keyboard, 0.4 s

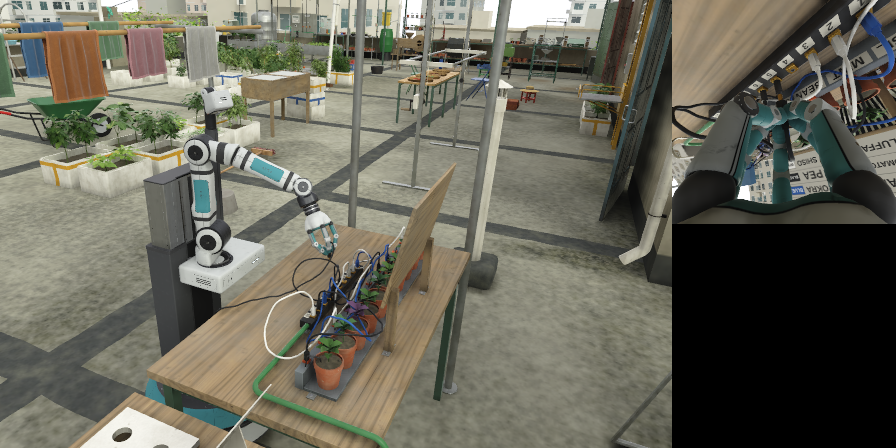R -5 833 1649, 40 83 -39, 73 -55 -40, 7, tips 0 -7 138, 9 -2 144, 8 9 144, -12 8 142, -10 -6 146. Base. Camera 983, 1 40 92, 100 -3 0

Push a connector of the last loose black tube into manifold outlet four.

> d36 f47 s16 k1 q2 j2 z24
